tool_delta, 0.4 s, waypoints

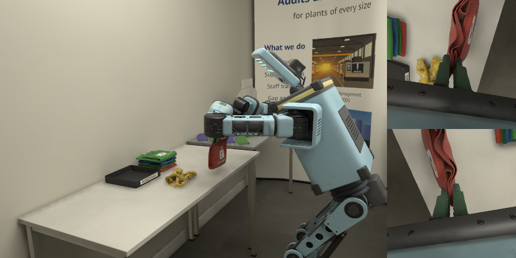R 164 427 1879, -44 90 8, -76 -42 49, 8. L 103 427 1787, -24 90 37, 76 41 -51, 9. Base. Camera 616, -1 19 98, 100 4 0

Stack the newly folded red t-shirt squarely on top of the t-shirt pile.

R512559416529501503498 L518444417472499493498 B500500500
